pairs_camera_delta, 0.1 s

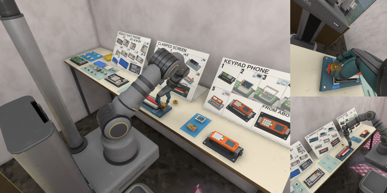R 105 42 973, 9 80 59, -98 18 -8, 21, tips 11 22 104, 21 55 106, 5 55 105. Base. Camera 680, -9 -80 -59

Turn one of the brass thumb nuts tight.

position x=+0 y=+1 z=+0 rotation rx=+3.2 ry=+26.6 rz=+20.1 grip=-14 thumb thumb_x=+3 thumb_y=+9 thumb_z=-2 index index_x=-2 index_y=-5 index_z=-2 middle middle_x=+1 middle_y=-3 middle_z=-1 | base forward=+0 left=+0 turn_left=+0.0
